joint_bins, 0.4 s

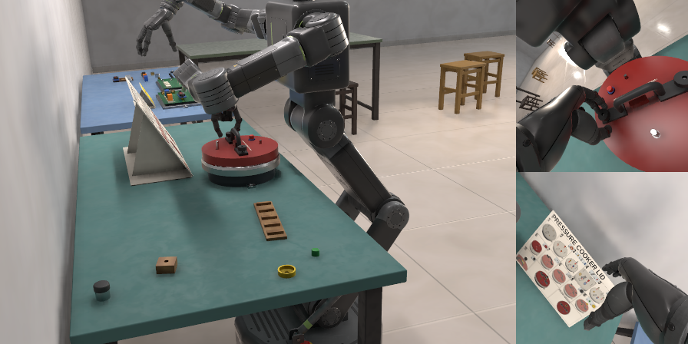R joints 72 82 -46 119 90 -79 17, 392 -347 358, 0 0 -100, 94 34 0, 96, tips 15 -12 123, 21 106 124, 4 106 125, -13 107 122, -28 104 102. L joints 70 6 -89 96 107 -85 -83, 236 -69 122, 0 0 -100, 99 15 0, 32, tips 15 -25 124, 25 -73 126, 5 -72 126, -10 -40 66, -21 -39 59. Torso joints 350. Base. Camera 593 1636 609, -24 -91 -34, -96 27 -5

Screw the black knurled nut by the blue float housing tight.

127 129 128 128 128 129 127 255 128 128 128 128 128 128 128 128 128 128 128 128 128 128 128 126 132 127 141 123 147 157 80 129 130 128 128 128 128 129 126 128 128 128 128 128 128 128 129 128 128 128
